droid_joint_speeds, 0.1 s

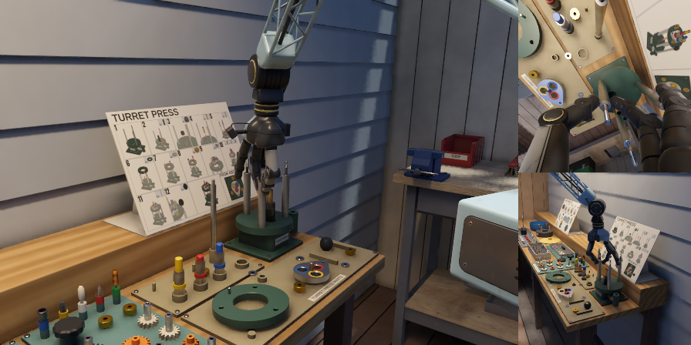R joints -17 53 -21 82 22 44 -4, 863 60 190, 9 -1 -100, 99 -10 9, 16, tips 0 -21 175, 30 95 176, 0 19 178, -30 95 176. Torso joints 696. Camera -99 604 488, 85 -47 -24, -48 -88 2

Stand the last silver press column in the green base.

[-0.01, -0.07, -0.02, 0.01, -0.02, 0.05, 0.01, 0.82, 0.000, -0.050, 0.009, 0.000, 0.103, -0.052, 0.000, 0.052, -0.002, 0.000, 0.099, -0.049, 0.001]
